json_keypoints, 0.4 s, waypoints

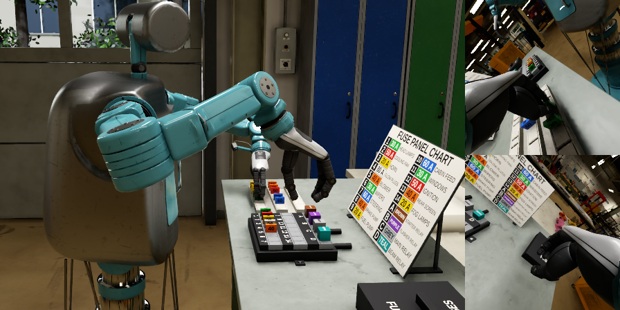R 417 -327 245, 0 0 -100, 100 1 0, 27, tips 15 26 124, 21 68 126, 4 68 125. L 395 300 43, 0 -17 -99, -1 99 -17, 4, tips 15 -38 124, 21 -57 125, 4 -57 125. Base. Camera 219 -1284 559, 6 97 -24, 100 -6 1
{"right": {"points": [417.2, -326.9, 365.3, 393.5, -326.9, 245.4, 440.5, -326.4, 245.3], "thumb": [14.7, 26.1, 124.4], "index": [21.1, 67.7, 125.5], "middle": [4.2, 68.3, 125.0]}, "left": {"points": [394.7, 320.5, 160.8, 394.8, 311.8, 40.5, 395.0, 288.1, 44.6], "thumb": [15.1, -38.1, 123.9], "index": [20.8, -56.9, 125.3], "middle": [4.1, -57.4, 125.1]}, "base": [0.0, 0.0, 0.000]}

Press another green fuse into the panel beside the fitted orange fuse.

{"right": {"points": [417.2, -326.9, 365.4, 393.5, -326.9, 245.4, 440.5, -326.4, 245.3], "thumb": [14.7, 25.7, 124.5], "index": [21.0, 67.4, 125.6], "middle": [4.2, 68.4, 125.0]}, "left": {"points": [394.5, 304.3, 213.5, 394.7, 293.5, 93.5, 394.8, 273.8, 97.0], "thumb": [16.1, -53.3, 118.0], "index": [20.2, -46.5, 121.5], "middle": [4.4, -52.0, 122.0]}, "base": [0.0, 0.1, 0.000]}
